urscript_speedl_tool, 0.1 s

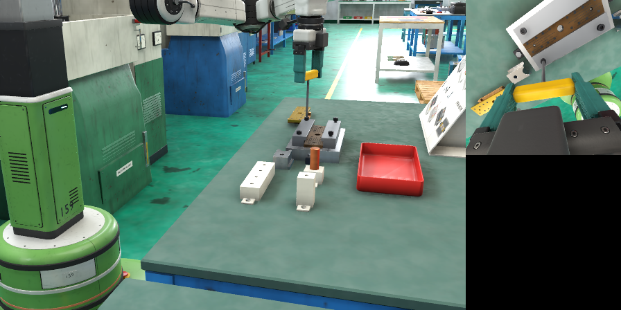R 200 219 1345, 0 100 0, -59 0 -81, 83. Base. Camera 398, 0 31 95, 100 1 0

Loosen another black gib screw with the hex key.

speedl(in_tool([-0.008, 0.004, -0.001, -0.06, 0.01, -2.06]), a=5)
rq_move(56)
set_base([0.000, 0.000, 0.00])
